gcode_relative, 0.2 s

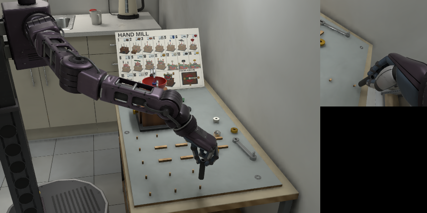R 378 -692 114, 0 1 -100, 82 -58 0, 8, tips 12 28 105, 20 47 106, 5 50 105, -8 35 48, -18 34 43. Base. Camera -45 -1274 656, 39 79 -46, 90 -45 0

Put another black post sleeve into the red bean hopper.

G91 G1 X0.3 Y0.4 Z10.0 A0.0 B0.0 C0.0 S0.0
M100 (thumb) 0.2 1.4 -0.2
M100 (ring) -0.1 1.0 -0.8
